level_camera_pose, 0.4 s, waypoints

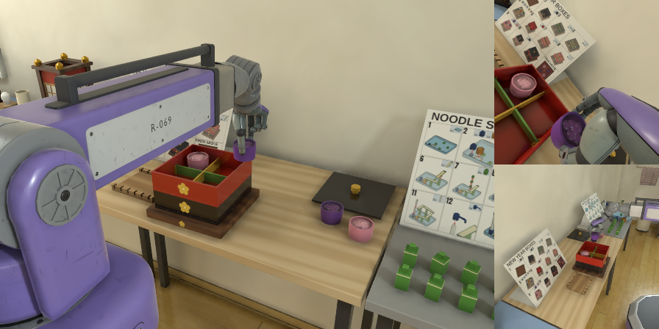R -7 420 945, 1 100 0, 17 0 99, 52, tips 15 13 122, 24 81 123, 6 80 123, -9 30 71, -17 31 63. Base. Camera 619, 0 45 89, 100 0 0
R498605486501600500517500599052t500500500i500500500m500500500r500500500l500500500 B500500500

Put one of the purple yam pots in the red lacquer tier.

R475603487500600500485500599037t500506499i499495500m500495499r500500498l501500500
